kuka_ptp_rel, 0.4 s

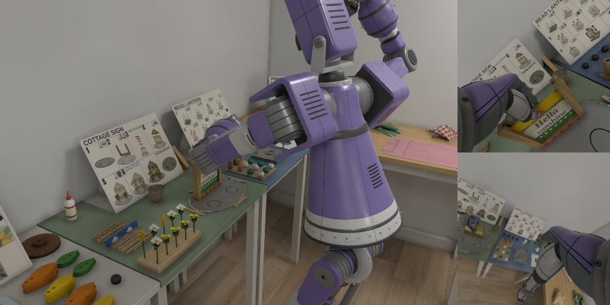R joints 136 82 -63 109 -82 113 -152, 301 -383 588, 0 0 -100, 100 0 0, 96, tips 15 -12 123, 21 106 124, 4 106 125, -13 107 122. L joints 67 10 -73 80 10 -83 74, 563 -9 143, 14 9 -99, -98 -16 -15, 3, tips 15 -38 125, 21 -57 126, 5 -55 126, -10 -40 66. Torso joints 521. Base. Camera -567 930 799, 67 -63 -39, -68 -73 0

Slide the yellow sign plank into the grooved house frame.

L: PTP_REL {A1 -0.45, A2 -0.11, A3 -0.13, A4 -0.51, A5 -0.41, A6 0.58, A7 0.19}
L: GRIP(0.1)
L: SET_thumb({thumb_x -0.5, thumb_y -4.0, thumb_z -2.2})
L: SET_index({index_x -0.8, index_y 7.8, index_z -2.6})
L: SET_middle({middle_x -0.7, middle_y 3.2, middle_z -2.1})
